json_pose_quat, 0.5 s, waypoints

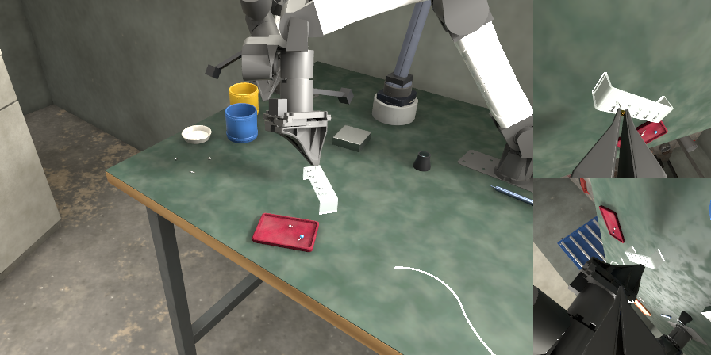R 329 -111 133, 42 77 -47, -53 -21 -82, 0. L 342 29 54, 30 27 -92, 20 92 33, 5. Camera 912 453 518, -59 -56 -58, -69 73 -1
{"right": {"position": [0.329, -0.111, 0.133], "rotation": [0.513, -0.778, 0.360, -0.033], "gripper": 0.000}, "left": {"position": [0.342, 0.029, 0.054], "rotation": [0.135, 0.122, 0.971, 0.154], "gripper": 0.005}}

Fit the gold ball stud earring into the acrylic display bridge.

{"right": {"rotation": [0.513, -0.778, 0.361, -0.033]}, "left": {"position": [0.343, 0.028, 0.054], "rotation": [0.143, 0.095, 0.973, 0.153], "gripper": 0.004}}
